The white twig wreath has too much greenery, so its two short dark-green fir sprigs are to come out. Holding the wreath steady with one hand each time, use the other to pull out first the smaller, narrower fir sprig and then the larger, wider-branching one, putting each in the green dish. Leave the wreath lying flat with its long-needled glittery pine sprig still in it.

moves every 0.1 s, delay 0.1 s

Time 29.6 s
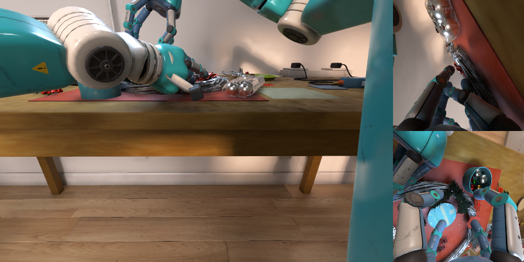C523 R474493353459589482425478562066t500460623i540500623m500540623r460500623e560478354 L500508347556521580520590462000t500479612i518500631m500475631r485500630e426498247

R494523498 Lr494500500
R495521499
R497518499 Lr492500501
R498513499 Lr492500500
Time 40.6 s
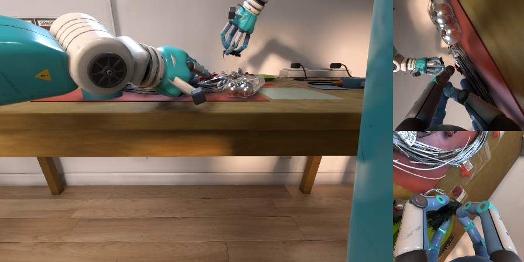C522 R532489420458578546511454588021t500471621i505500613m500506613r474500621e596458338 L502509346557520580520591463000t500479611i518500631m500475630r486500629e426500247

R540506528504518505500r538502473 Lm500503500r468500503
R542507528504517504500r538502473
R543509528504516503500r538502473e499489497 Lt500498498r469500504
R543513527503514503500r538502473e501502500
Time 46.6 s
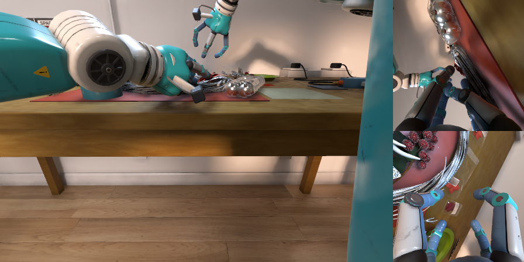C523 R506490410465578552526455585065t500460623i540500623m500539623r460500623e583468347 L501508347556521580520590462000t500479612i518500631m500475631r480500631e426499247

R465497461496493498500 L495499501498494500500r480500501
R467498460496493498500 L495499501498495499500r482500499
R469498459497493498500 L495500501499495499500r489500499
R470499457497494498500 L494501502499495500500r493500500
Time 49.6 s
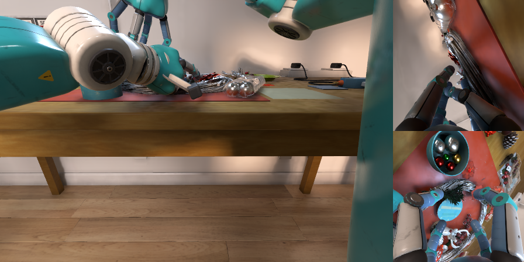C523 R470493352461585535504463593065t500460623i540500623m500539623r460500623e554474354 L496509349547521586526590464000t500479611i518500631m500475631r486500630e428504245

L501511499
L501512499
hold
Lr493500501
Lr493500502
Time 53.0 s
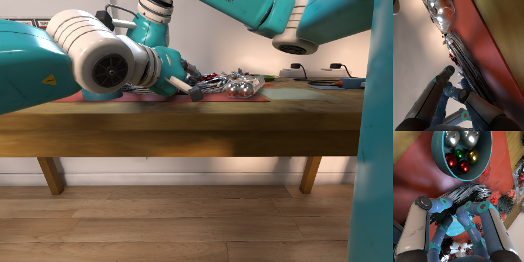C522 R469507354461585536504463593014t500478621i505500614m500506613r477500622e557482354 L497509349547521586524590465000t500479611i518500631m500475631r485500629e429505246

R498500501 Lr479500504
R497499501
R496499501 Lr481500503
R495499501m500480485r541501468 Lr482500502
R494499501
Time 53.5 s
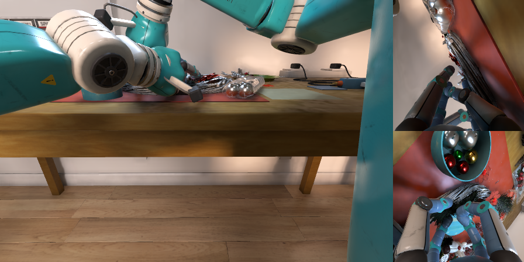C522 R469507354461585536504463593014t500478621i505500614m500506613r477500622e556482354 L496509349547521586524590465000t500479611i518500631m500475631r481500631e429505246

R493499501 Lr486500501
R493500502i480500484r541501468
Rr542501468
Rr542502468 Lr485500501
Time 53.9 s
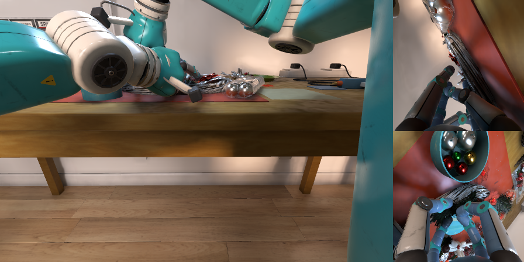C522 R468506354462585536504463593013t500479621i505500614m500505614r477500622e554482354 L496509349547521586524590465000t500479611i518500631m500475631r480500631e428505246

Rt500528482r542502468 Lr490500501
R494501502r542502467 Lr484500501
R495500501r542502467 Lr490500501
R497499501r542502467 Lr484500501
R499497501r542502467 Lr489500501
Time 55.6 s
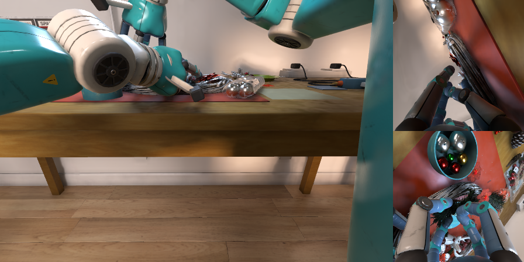C522 R469500353461585535504463593014t500478622i505500615m500505614r477500622e554479354 L497509349548520586524590465000t500479611i518500631m500475631r484500628e429505246

R499501503t499521489r533505478
R499501502t499521489r533505478 Lr480500504
Rt499520489r533505478
Rt499520489r533505477 Lr477500503
Rt499520489r534505477 Lr480500503
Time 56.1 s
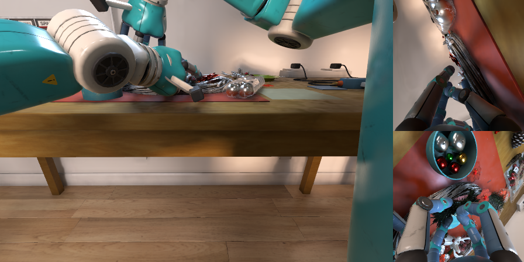C522 R468501354461585536504463593014t500478622i505500615m500505614r477500622e554479354 L497509349547521586524590465000t500479611i518500631m500475631r483500630e429505246

R501497502t499520489r534505477 Lr479500503
R503490506t499520489r534505477
R507484514t499520489r534505477 Lr481500502
R514482524t499520489r534505477
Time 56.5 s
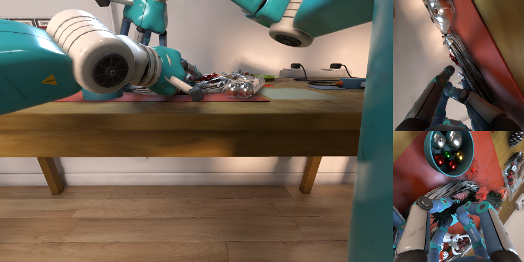C523 R470497356461585536504463593014t500478622i505500615m500505614r477500622e556477354 L497509349547521586525590465000t500479611i518500631m500475631r481500631e429505246

R520484533500501500500t499520489r534505477
R525487539501502501500t499520490r534505477 Lr481500502
R528489541502503501500t499520490r534505477
R531492541502505501500t499520490r534505477
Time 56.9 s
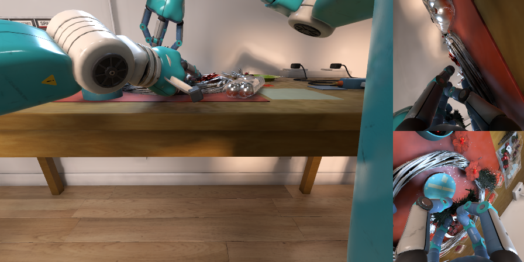C523 R480491372461584538507461592014t500478622i505500615m500505614r478500622e568472353 L497509349547521586525590465000t500479611i518500631m500475631r483500631e429505246

R532494540502506502500t499520490r534505477
R533496539503506502500t499520489r534505477
R535497538503506502500t499520489r534505477 Lr480500502
R536499537503507502500t499520489r534506477
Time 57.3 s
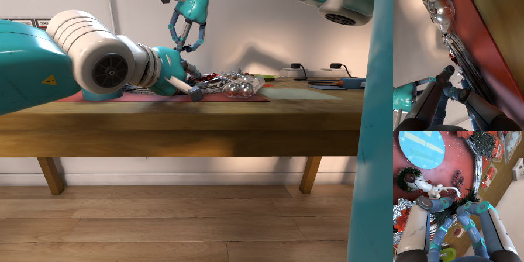C523 R494489389462581545516458589014t500478623i505500615m500505614r478500622e581468348 L497509349547521586525590465000t500479611i518500631m500475631r483500630e429505246

R537500536503508502500t499520489r534506477
R539500534504508502500t499520490r534506477
R540501532504507502500t499520490r534506477
R541502531503507502500t499520490r534506477
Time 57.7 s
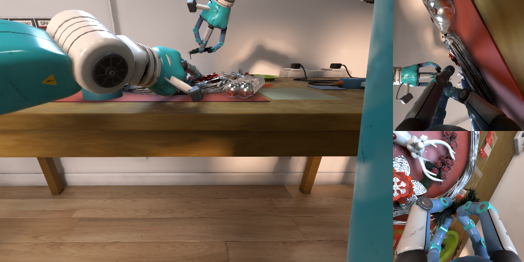C523 R511488403465577553527454585014t500477623i505500615m500505614r478500622e592460341 L497509349547521586525590465000t500479611i518500631m500475631r483500630e429505246

R541503530503507502500t499520490r534506477
R542505528503507502500t499520490r534506477
R543506527503507502500t499521489r533506477
R544507526503506502500t499521489r533506477
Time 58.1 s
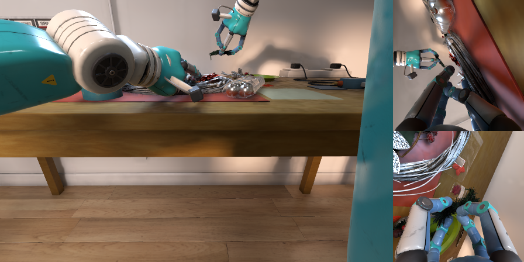C522 R529490416469574560537452579015t500477623i505500615m500505614r478500622e597447333 L497509349547521586525590465000t500479611i518500631m500475631r483500630e429505246

R544508524503505502500t499521489r533506477
R544509523502505502500t499521489r533506477
R544512522502505501500t499521489r533506477 Lr480500502
R540516520501504501500t499521489r533506477
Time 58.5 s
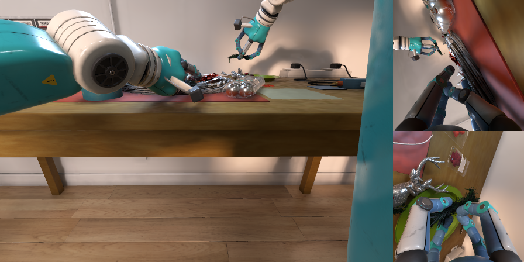C522 R549494426472570565545450574015t500477623i505500615m500505614r478500622e597441329 L497509349547521586525590465000t500479611i518500631m500475631r483500630e429505246

R534519518501503500500t499521489r533506477
R523520514t499521489r533506477
R513517509500500500500t499521489r533506476
R505510504t499521489r533506476
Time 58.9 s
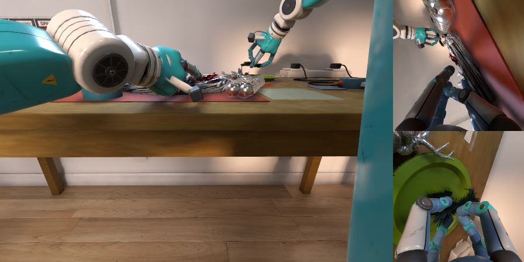C523 R559502432473570567547449572015t500477623i505500615m500505614r478500622e598445331 L497509349547521586524590465000t500479611i518500631m500475631r483500630e429505246

Rt499521490r533506477
Rt499521489r533506477
Rt499521489r533506477
R502500502t499521489r533506477 L497513501
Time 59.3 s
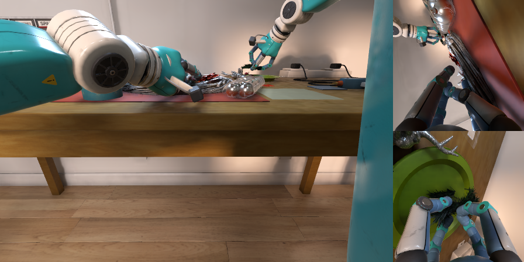C522 R560502432473569567547449572015t500477623i505500615m500505614r478500621e598445331 L497509349547521586524590465000t500479611i518500631m500475631r483500630e429505246

R509500504t499521489r533506477 L497510501
R515501506t499521489r533506477 L496506500r481500502
R518503508t499521489r533506477 L495500499
R517507507t499521489r533506477 L493494497r482500502
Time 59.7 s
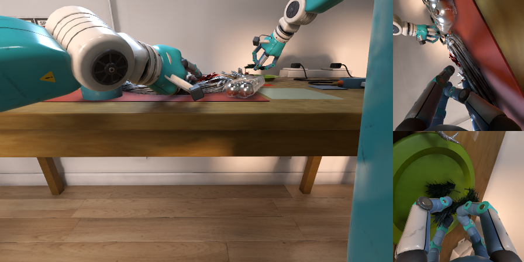C523 R565503434473570567547449572015t500477623i505500615m500505614r479500621e598446331 L497508348547522585525590463000t500479611i518500631m500475631r478500631e428504246

R513510505t499521489r533506477 L492488494r486500502
R508511503t499521489r533506477 L494483490
R504510501t499521489r533506477 L493480485r508500500
R502508499t499514494i493500496m500493496r524502488 L491480482t500498498r513500499
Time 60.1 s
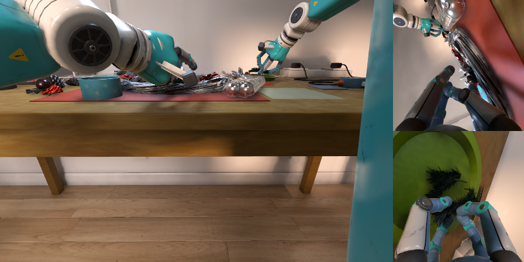C523 R569508436473570567547449572015t500477623i505500615m500505614r479500621e598449332 L493502344547522585526589463000t500479612i518500631m500475631r467500633e423503244

R501504499t500503499i498500499m500498499r506501498 L490482481r512500499
Rt500499500i501500500m500501500r499500500 L490484479r507500499
Rt500498499i502500500m500502500r498500499 L488486478
Rt500498499i502500500m500503500r498500499 L488487478
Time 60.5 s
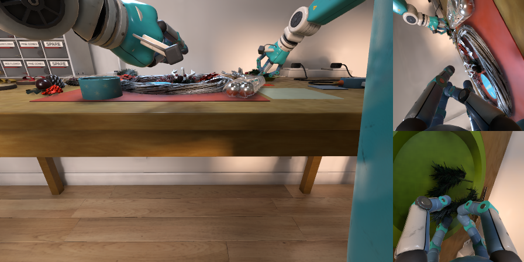C523 R569509435473569567547449572020t500474623i508500616m500508615r475500622e598450333 L488495335547522585526589462000t500479611i518500631m500475631r479500631e415503240

Rt500496500i507500502m500507502r496500500 L488488478r502500499
Rt500486500i522500505m500522506r485500501 L489488477r503500499
Rt500482500i526500506m500526507r482500501 L489489478
R500498499t500482500i523500505m500523506r488500501 L490491481
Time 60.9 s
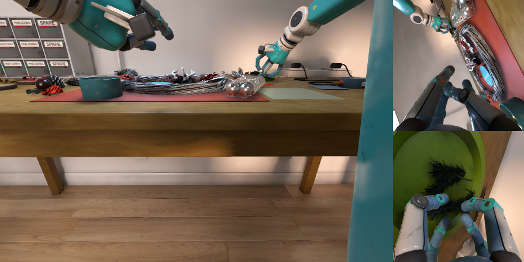C523 R569509435473570567547449572048t500462623i524500620m500524620r465500623e598450333 L483490326547522585526589462000t500479611i518500631m500475631r482500630e407502235

R500491499t500495500i514500503m500514503r495500500 L492492484e490504491
R500483499i508500501m500508501r498500500 L493493486e492504492
R500472498t500503500 L494495488e492501493
R500465494500500500500t500496500i509500500m500510500r493500500 L496496491
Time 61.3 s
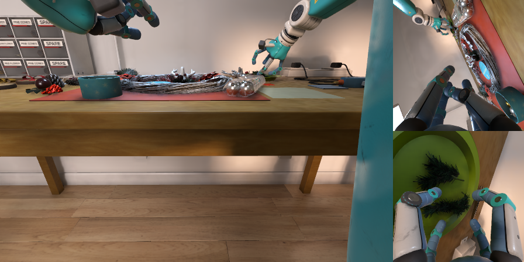C523 R569502435473570567547449572067t500457623i538500623m500538623r460500623e598446331 L480488319547522585526589462000t500479611i518500631m500475631r482500630e403503231

R498460489t500491500i513500500m500513500r489500500 L499497495
R497459486 L500498498
R496462482m500507500
R496469480r497500500
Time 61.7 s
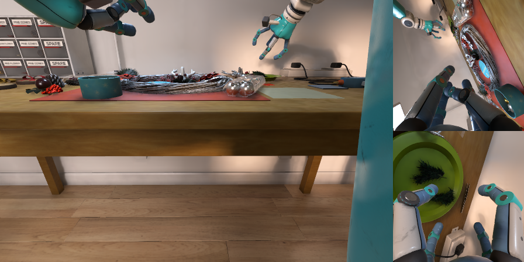C523 R568485429473570566547449572088t500449623i550500623m500550623r450500623e598435324 L479487318547522585526589462000t500479611i518500631m500475631r482500630e402503231

R496477482
R497485486i501500500
R498493493
hold
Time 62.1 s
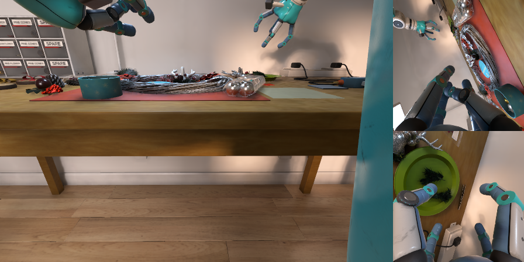C523 R566479423473570566547449572089t500449623i551500623m500551623r449500623e598430319 L479487318547522585526589462000t500479611i518500631m500475631r482500630e402503231

hold
hold
R501498499
hold
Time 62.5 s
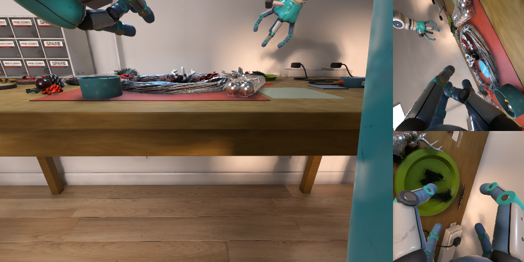C523 R566479423473570566547449572089t500449623i551500623m500551623r449500623e598429319 L479487318547522585526589462000t500479611i518500631m500475631r482500630e403503231

hold
hold
hold
hold
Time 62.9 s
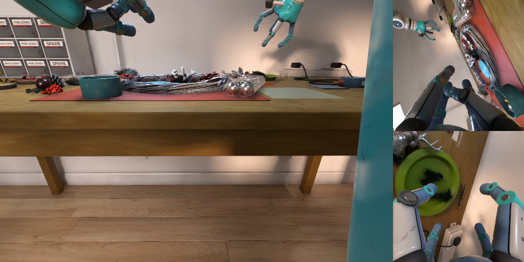C523 R566479423473570566547449572089t500449623i551500623m500551623r449500623e598429319 L479487318547522585526589462000t500479611i518500631m500475631r482500630e403503231

hold
hold
hold
hold
hold
hold
hold
hold
hold
hold
hold
hold
hold
hold
hold
hold
hold
hold
hold
hold
hold
hold
hold
hold
hold
hold
hold
Lt500499499
Lt500498498
hold
Lt500498498
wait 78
Lt500498498
hold
hold
hold
hold
Lt500498499
Lt500498498
Lt500498498
hold
hold
hold
hold
hold
hold
hold
hold
hold
hold
hold
hold
hold
hold
hold
Lt500499499
Lt500498498
Lt500499499
Lt500498498
done
